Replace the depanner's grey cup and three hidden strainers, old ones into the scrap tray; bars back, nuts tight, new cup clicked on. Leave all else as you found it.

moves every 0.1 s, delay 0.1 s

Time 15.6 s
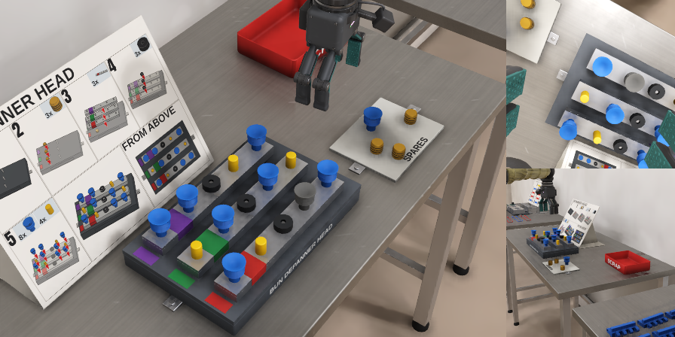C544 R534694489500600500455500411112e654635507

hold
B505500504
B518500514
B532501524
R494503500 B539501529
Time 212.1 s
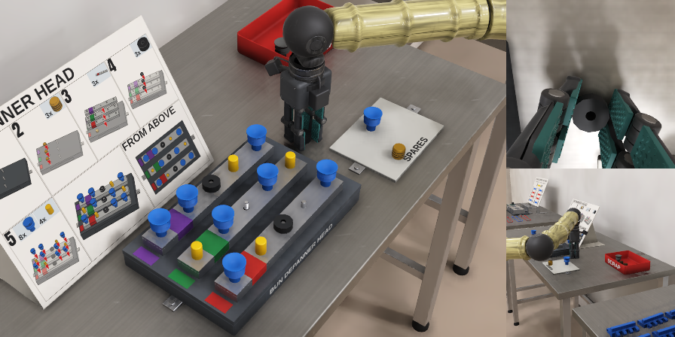C544 R528753526501600500580499561029e645706553

R500454499
R499445497500499500500e493485497
R494448487500492500500
R488460474500484500500
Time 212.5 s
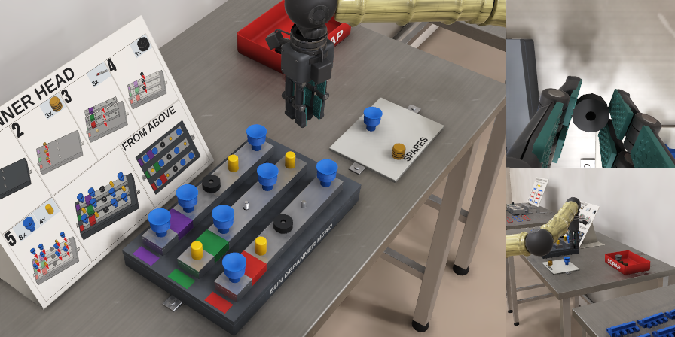C544 R527730524499600500577500564029e642699552

R481477459500475499500
R477491449500468499500e464487492
R475498445500465500500e460491491
R475500445499465500500e461492490
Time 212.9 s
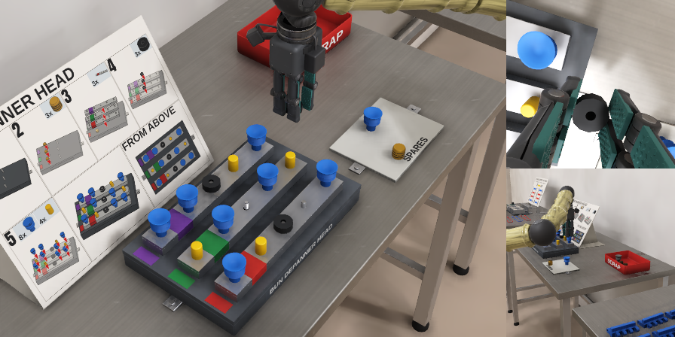C544 R518724504500600501542499591029e627693548

R476499445499465500500e460491488
R475499445499464500500e458492486
R475499445499465501500e458493485
R476501448499467501500e459495484
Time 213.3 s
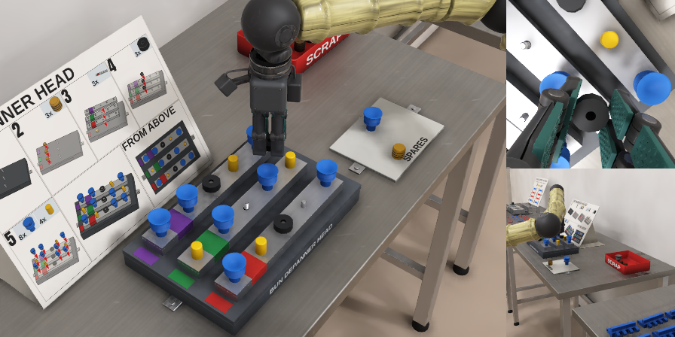C544 R509724483501600500496500600029e609689542

R482511460500475500500e468501488
R489521476500484500500
R495522490
R499517498499498500500
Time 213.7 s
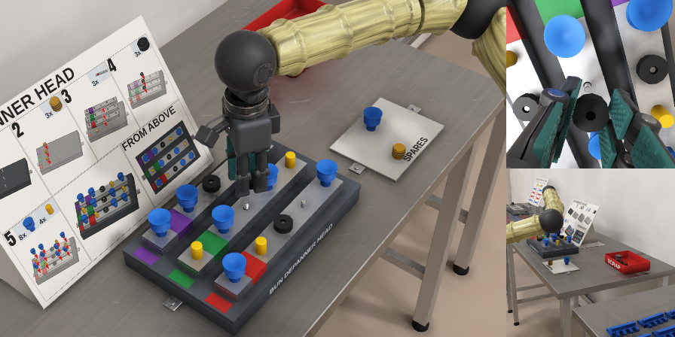C544 R502730468500600501464500593029e599690538

R501509499
hold
R500500500
hold
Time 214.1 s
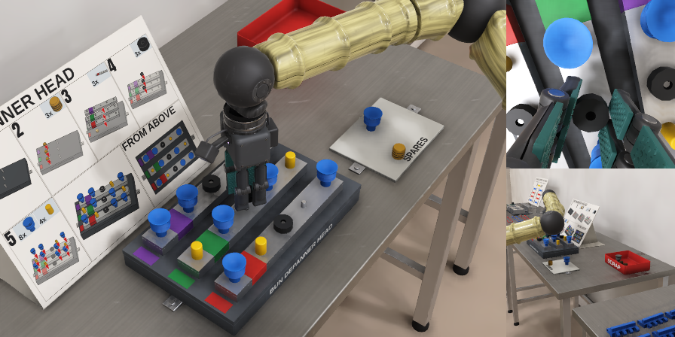C544 R502733468500600500463500593029e599691539

hold
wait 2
R501500500
hold
hold
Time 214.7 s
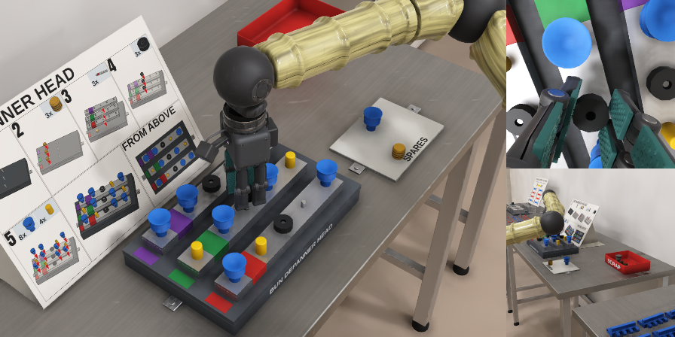C544 R502733468500600500463500593029e599691539

hold
R499504499
R499508498
R499511499
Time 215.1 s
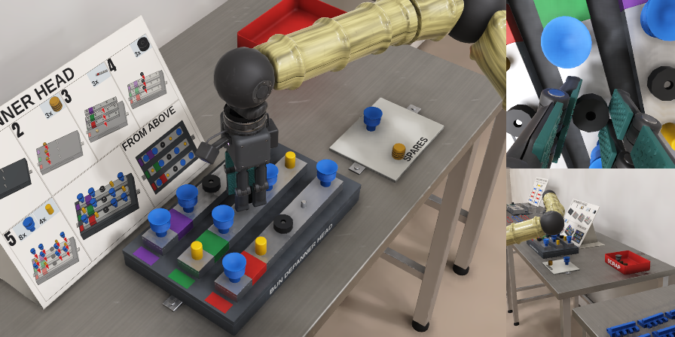C544 R502735468500600500463500593029e599692539

R500510499
R500506499500500501500
hold
hold
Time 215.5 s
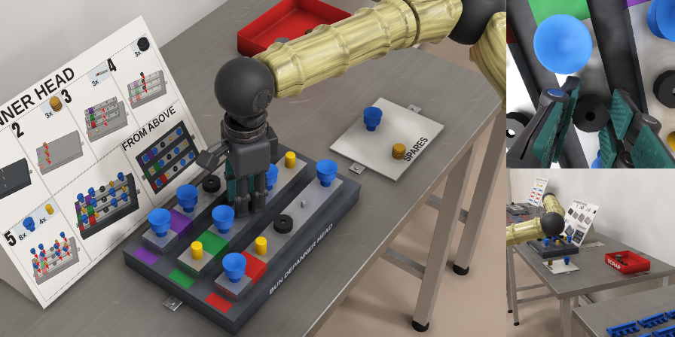C544 R502738468500600500463500593029e599693539

R500500499500522500500e500500500
R500500499500544500500
R500500499500552501500e503492499
R500500499500552501500
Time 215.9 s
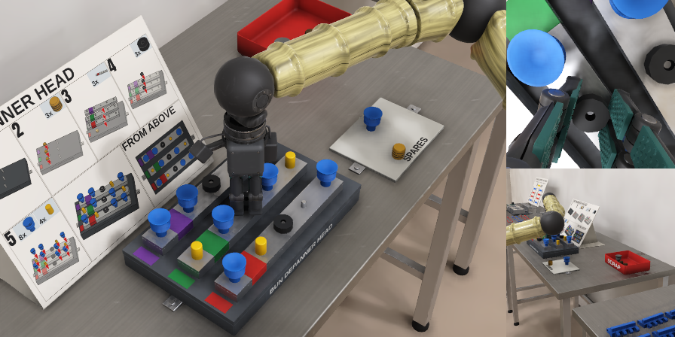C544 R502738468500600500514500599029e600691539

R500500499500553500500e502491498
R500500499500553500500
R500500499500553501500e503491498
R499500498500553501500
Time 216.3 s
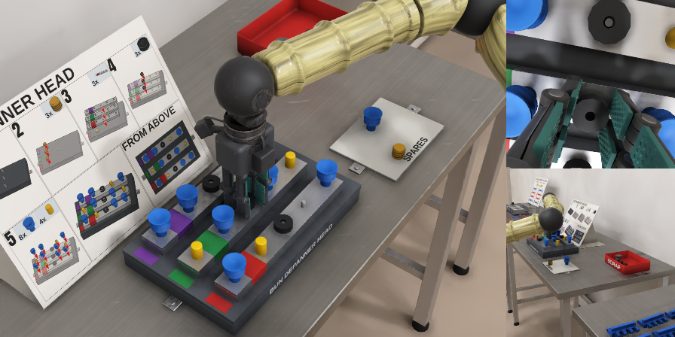C544 R502738468500600500581500559029e601686538

R499500498500552500500e502490497
R499500498500552500500
R499500498500553501500e503490497
R499500498501553501500
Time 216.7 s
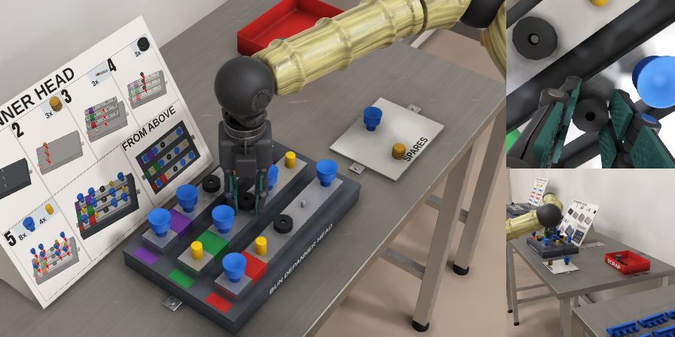C544 R502738468500600500597500475029e602681536

R499500498501553501500e502488496
R499500498501553501500
R499500498501553501500e501488495
R499500498501553501500
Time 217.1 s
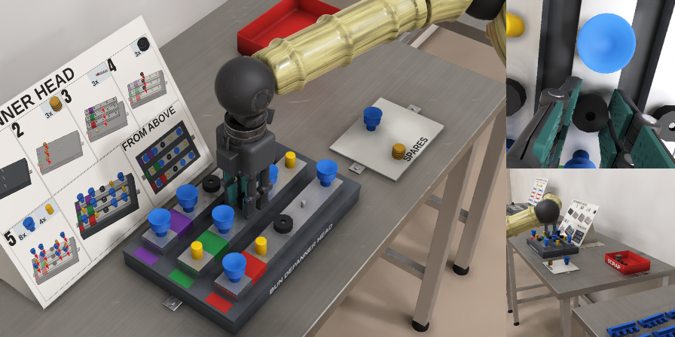C544 R503738468500600500550499413029e603676535

R499500498501553501500e501487494
R498500498501553500500
R498500498501553500500e502485493
R498500498501553501500
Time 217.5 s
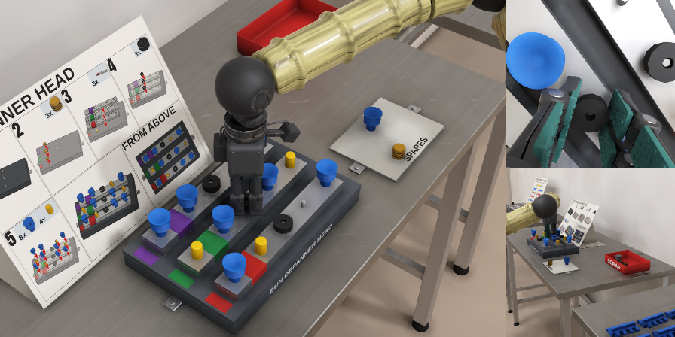C544 R503738468500600499483499402029e604670532

R499500499501552500500e502484492
R499500499501552500500
R499500499501553500500e501483491
R498500498501553500500
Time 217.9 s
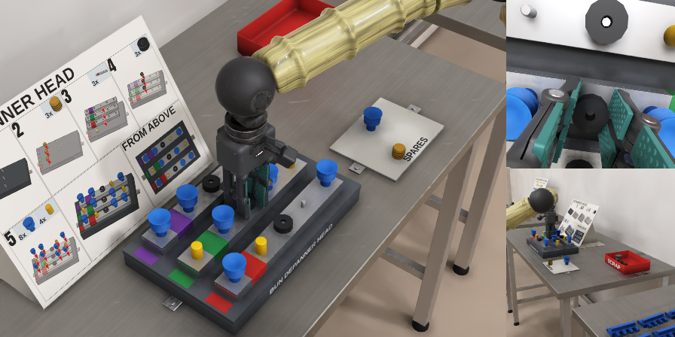C544 R502738468500600500418500443029e606663529

R499500498500553500500e501482489
R499500498500553500500e501483488
R499500498500553500500e501481487
R499500498500554500500e500479485
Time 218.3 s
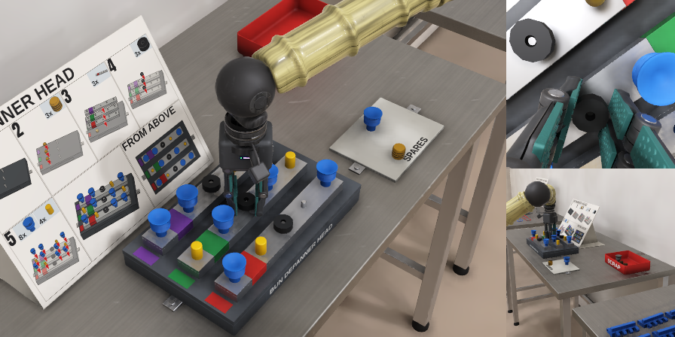C544 R502738468500600500404500529029e607655524

R499500498500543500500
R499500498500521500500
R499500498500505500500
hold
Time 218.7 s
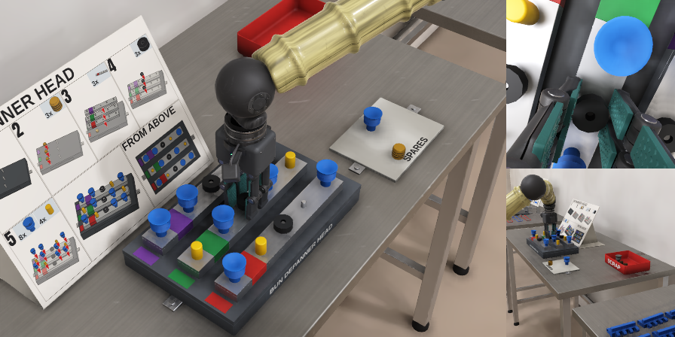C544 R502738468500600500417500555029e607650520

hold
R499500498500500500510
R499500498500499500509
R499500498500499500500
hold
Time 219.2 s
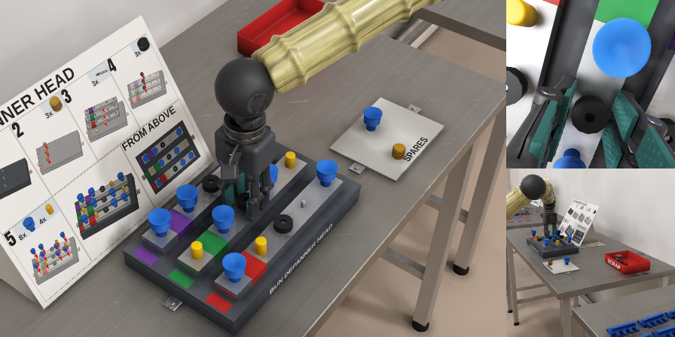C544 R502738468500600500416500555038e607650520

R501499500500488500500e500508506
R501499501500465500500e499518513
R500500501500450500500
R500500501500447500500e497520513
